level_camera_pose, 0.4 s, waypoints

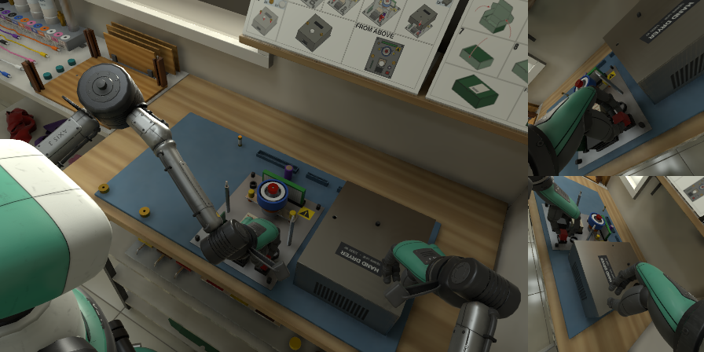R 259 642 320, 0 100 0, -17 0 99, 11, tips 15 34 125, 24 60 126, 6 60 125, -10 40 66, -21 39 59. L 27 752 433, 1 100 2, -54 2 -84, 15, tips 15 -33 124, 24 -62 126, 6 -62 125, -10 -43 56, -22 -42 51. Base. Camera 811, 3 75 66, 100 -4 0
R565661330500600500483500599011t500500500i500500500m500500500r500500500l500500500 L507688358501600502446502416015t500500500i500500500m500500500r500500500l500500500 B500500500

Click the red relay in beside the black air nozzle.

Rt500499499i500501500r500500499 L507689358501600502446502416001t502480493i498511497m500510496l501501501
